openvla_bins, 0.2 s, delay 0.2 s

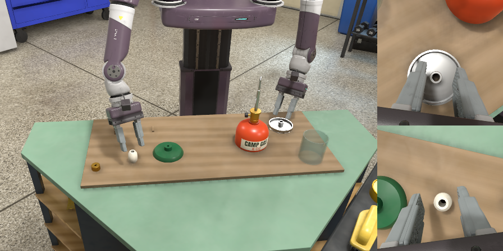R -170 57 1036, 20 96 21, -86 27 -44, 45. L 333 -42 1228, -31 94 14, -83 -34 45, 36. Base. Camera 711, 3 -83 -56

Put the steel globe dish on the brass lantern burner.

128 128 128 128 128 128 122 129 131 129 128 128 128 98 128 128 128
